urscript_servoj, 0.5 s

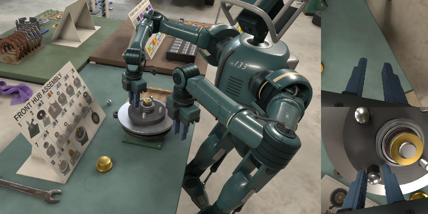R joints 101 40 -102 106 -83 83 -136, 440 -155 157, -1 0 -100, -35 94 0, 25. L joints 105 48 -88 120 -75 96 -91, 369 169 244, -1 0 -100, -28 96 1, 25. Torso joints 404. Base. Camera 679 826 845, -28 -77 -57, -95 30 6
servoj([1.7560, 0.7060, -1.7843, 1.8531, -1.4518, 1.4473, -2.3780]) # right
rq_move(197) # right
servoj([1.8257, 0.8446, -1.5388, 2.0984, -1.3054, 1.6812, -1.5841]) # left
rq_move(197) # left
set_torso([0.404])
set_base([0.000, 0.000, 0.0000])

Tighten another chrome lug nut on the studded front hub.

servoj([1.7648, 0.7042, -1.7956, 1.8546, -1.4480, 1.4400, -2.2741]) # right
rq_move(255) # right
servoj([1.8254, 0.8458, -1.5388, 2.0991, -1.3057, 1.6809, -1.5845]) # left
set_base([0.000, 0.000, 0.0003])
